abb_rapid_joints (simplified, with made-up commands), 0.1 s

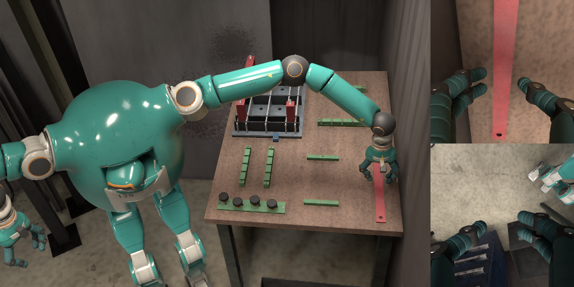R joints 26 111 17 132 -61 93 99, 310 -322 258, 0 0 -100, -68 73 0, 39, tips 0 -29 146, 12 27 147, -12 27 147. L joints 81 99 -105 58 -52 58 -157, 372 725 37, 2 4 -100, -54 -84 -5, 39, tips 0 28 145, 12 -28 147, -12 -27 147. Torso joints 433. Base. Camera 1194 6 1267, -70 17 -69, 37 92 -14
T_ROB_R: MoveAbsJ [26.3,110.7,16.6,131.5,-60.7,92.8,98.9], v10, fine, tool0;
T_ROB_R: g_MoveTo 39.1;
T_ROB_R: Set_thumb [0.0,-28.8,145.6];
T_ROB_R: Set_index [11.5,27.4,146.7];
T_ROB_R: Set_middle [-11.5,27.4,146.7];
T_ROB_L: MoveAbsJ [81.1,99.0,-105.3,58.2,-52.2,58.3,-156.6], v10, fine, tool0;
T_ROB_L: g_MoveTo 38.8;
T_ROB_L: Set_thumb [0.0,28.5,145.3];
T_ROB_L: Set_index [11.5,-27.6,146.9];
T_ROB_L: Set_middle [-11.5,-27.3,147.2];
Set_torso [433.4];
Set_base [0.0,0.0,0.0];

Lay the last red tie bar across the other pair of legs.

T_ROB_R: MoveAbsJ [26.2,110.8,16.5,131.5,-60.6,92.7,98.9], v10, fine, tool0;
T_ROB_R: g_MoveTo 39.5;
T_ROB_R: Set_thumb [0.0,-29.2,145.8];
T_ROB_R: Set_index [11.5,27.7,146.8];
T_ROB_R: Set_middle [-11.5,27.7,146.8];
T_ROB_L: MoveAbsJ [81.3,99.2,-105.4,58.7,-52.7,57.9,-156.0], v20, fine, tool0;
T_ROB_L: g_MoveTo 38.9;
T_ROB_L: Set_thumb [0.0,28.3,145.4];
T_ROB_L: Set_index [11.5,-28.2,146.8];
T_ROB_L: Set_middle [-11.5,-26.9,147.1];
